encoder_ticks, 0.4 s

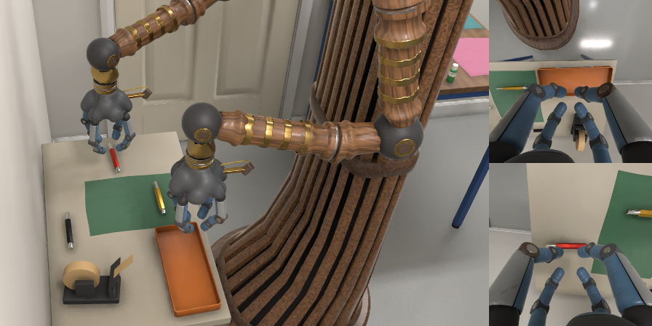R joints 64 24 -100 88 24 -84 -18, 543 -171 74, 0 0 -100, 61 79 0, 45, tips 0 -32 179, 33 0 179, 0 33 179, -33 0 179. L joints -18 -21 12 120 5 -100 -37, 381 232 163, -1 0 -100, -71 71 0, 29, tips 0 24 179, 24 0 179, 0 -24 179, -25 0 179. Torso joints 632. Base. Camera 613 1172 1213, -25 -70 -67, -96 25 10
2776,2325,914,3045,2323,1093,1838,45,0,-32,179,33,0,179,0,33,179,-33,0,179,1838,1813,2186,3414,2101,912,1626,29,0,24,179,24,0,179,0,-24,179,-25,0,179,632,0,0,2048

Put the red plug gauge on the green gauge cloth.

2767,2305,907,2959,2306,1174,1823,44,0,-31,179,31,0,179,0,31,179,-33,0,179,1838,1813,2186,3413,2100,912,1626,30,0,24,179,24,0,179,0,-25,179,-25,0,179,632,0,0,2048
